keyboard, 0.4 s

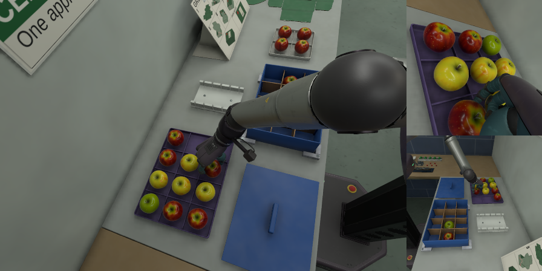R -62 724 280, -1 100 -1, -90 -1 -44, 36, tips 15 11 124, 15 81 125, 6 44 66, -10 40 59, -21 41 53. Base. Camera 770, -11 87 49, 99 13 0

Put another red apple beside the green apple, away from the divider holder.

> d2 r34 w2 x14 middle 0 0 -3 little 0 1 -2
